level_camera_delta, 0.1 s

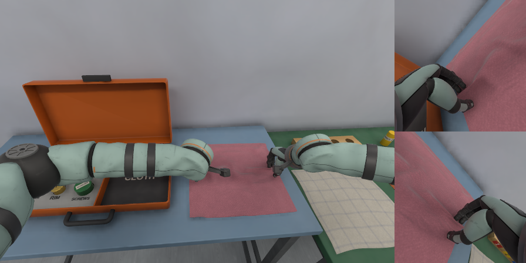R 252 479 386, 0 100 0, -7 0 100, 24, tips 12 19 105, 18 55 106, 4 57 105. L 1 480 367, 0 100 0, 7 0 -100, 26, tips 13 -19 105, 18 -57 105, 3 -57 105. Base. Camera 492, 1 64 77, 100 -1 0

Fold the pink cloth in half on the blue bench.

R501503500500500500489t500506500i500493500m500494500 L500501501500500500492t500495500i500505500m500504500 B500500500
